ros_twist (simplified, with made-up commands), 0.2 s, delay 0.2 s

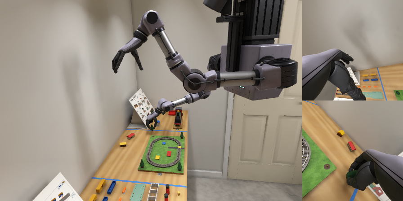R 414 -550 917, -1 0 -100, 99 -16 -1, 15, tips 15 31 124, 22 61 125, 5 62 126, -12 41 59, -27 38 53. L 623 -33 1484, 0 0 -100, -100 0 0, 96, tips 15 12 123, 26 -105 124, 5 -106 125, -16 -106 122, -40 -102 103. Base. Camera 721 843 1606, -21 -93 -30, -97 23 -5

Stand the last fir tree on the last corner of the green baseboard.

right_twist: {linear: {x: 0.017, y: 0.118, z: -0.012}, angular: {x: 0.00, y: 0.00, z: 0.00}}
right_gripper: {position: 0.001}
right_thumb: {thumb_x: 0.000, thumb_y: 0.000, thumb_z: 0.000}
right_index: {index_x: 0.000, index_y: 0.000, index_z: 0.000}
right_middle: {middle_x: 0.000, middle_y: 0.000, middle_z: 0.000}
right_ring: {ring_x: 0.000, ring_y: 0.000, ring_z: 0.000}
right_little: {little_x: 0.000, little_y: 0.000, little_z: 0.000}
left_twist: {linear: {x: 0.000, y: 0.000, z: 0.000}, angular: {x: 0.00, y: 0.00, z: 0.00}}
left_gripper: {position: 0.096}
left_thumb: {thumb_x: 0.000, thumb_y: 0.000, thumb_z: 0.000}
left_index: {index_x: 0.000, index_y: 0.000, index_z: 0.000}
left_middle: {middle_x: 0.000, middle_y: 0.000, middle_z: 0.000}
left_ring: {ring_x: 0.000, ring_y: 0.000, ring_z: 0.000}
left_little: {little_x: 0.000, little_y: 0.000, little_z: 0.000}
cmd_vel: {linear: {x: 0.000, y: 0.000}, angular: {z: 0.00}}
